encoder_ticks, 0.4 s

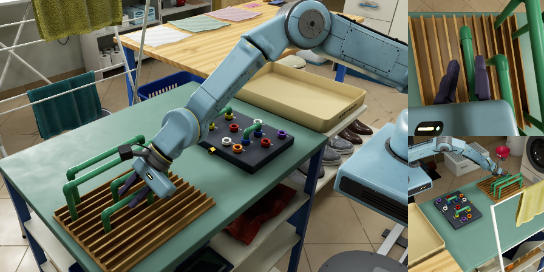R joints -45 61 21 75 36 -1 92, 456 662 91, 24 72 -65, 93 2 36, 26. Torso joints 524. Camera -71 953 612, 59 -60 -54, -71 -70 0
1534,2739,2284,2896,2458,2039,3094,26,524

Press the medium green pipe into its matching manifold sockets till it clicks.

1530,2766,2287,2872,2456,2036,3090,26,524
